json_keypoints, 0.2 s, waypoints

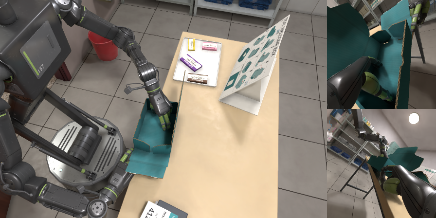R 474 -201 812, 15 65 -74, 13 73 67, 0, tips 33 78 95, 29 112 121, 5 41 64, -10 38 59, -22 38 55. L 528 30 835, 7 -5 -100, -74 66 -8, 91, tips 16 7 125, 24 -99 125, 7 -100 125, -10 -40 66, -22 -39 60. Base. Camera 706 -499 1759, -16 53 -83, 96 29 0
{"right": {"points": [456.6, -279.2, 900.8, 472.7, -207.9, 805.1, 475.3, -193.3, 818.5], "thumb": [33.0, 77.8, 94.8], "index": [29.2, 111.6, 120.7], "middle": [5.2, 40.8, 63.6], "ring": [-9.7, 38.2, 58.6], "little": [-21.6, 37.5, 54.6]}, "left": {"points": [520.3, 35.4, 954.5, 487.1, 66.8, 830.4, 569.8, -7.0, 839.5], "thumb": [15.5, 6.8, 124.6], "index": [23.9, -98.5, 125.2], "middle": [6.8, -100.0, 125.4], "ring": [-10.0, -39.8, 65.7], "little": [-21.7, -39.3, 59.5]}, "base": [0.0, 0.0, 0.000]}

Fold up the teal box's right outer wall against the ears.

{"right": {"points": [451.0, -286.7, 885.4, 466.7, -216.1, 789.1, 469.5, -201.4, 802.4], "index": [28.3, 109.0, 121.4], "middle": [5.2, 39.9, 63.8], "ring": [-9.8, 37.5, 58.5], "little": [-21.4, 37.0, 55.2]}, "left": {"points": [520.5, 34.9, 954.3, 487.5, 66.4, 830.2, 570.1, -7.5, 839.3], "thumb": [15.4, 6.7, 125.0], "index": [23.9, -100.4, 125.4], "middle": [7.3, -99.8, 125.6], "ring": [-10.1, -40.0, 64.9], "little": [-21.2, -39.2, 59.1]}, "base": [0.0, 0.3, 0.000]}
